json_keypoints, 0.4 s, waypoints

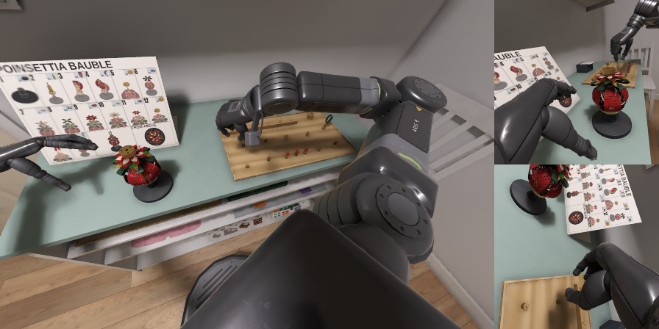R 386 -290 952, 15 -24 -96, 87 49 1, 14, tips 15 26 124, 15 65 125, 6 44 75, -10 40 66, -21 39 60. L 561 81 931, -39 -54 -74, -32 84 -44, 96, tips 15 12 123, 21 -106 124, 4 -106 125, -13 -107 122, -28 -104 102. Base. Head -43 49. Camera 101 -54 1305, 40 -44 -80, -67 -74 7
{"right": {"points": [368.2, -260.8, 1067.5, 371.2, -298.2, 952.3, 400.6, -281.5, 952.6], "thumb": [15.1, 25.5, 124.2], "index": [15.0, 65.0, 125.0], "middle": [6.4, 43.7, 74.7], "ring": [-10.2, 40.2, 66.3], "little": [-21.4, 38.9, 59.6]}, "left": {"points": [608.1, 146.5, 1020.0, 542.9, 129.9, 905.0, 579.9, 32.8, 956.5], "thumb": [15.1, 12.0, 123.1], "index": [21.1, -105.7, 124.2], "middle": [4.0, -106.2, 125.3], "ring": [-12.5, -106.9, 121.5], "little": [-28.1, -104.4, 102.2]}, "base": [0.0, 0.0, 0.000], "head": [-0.742, 0.855]}

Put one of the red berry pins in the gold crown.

{"right": {"points": [276.0, -377.7, 1013.1, 302.1, -420.3, 902.8, 322.9, -395.2, 902.9], "thumb": [15.1, 27.4, 124.3], "index": [14.9, 66.5, 125.3], "middle": [6.6, 43.6, 74.7], "ring": [-9.4, 40.2, 66.2], "little": [-21.4, 38.9, 60.1]}, "left": {"points": [607.6, 146.5, 1020.2, 542.4, 129.9, 905.1, 579.3, 32.8, 956.7]}, "base": [0.0, 0.1, 0.000]}
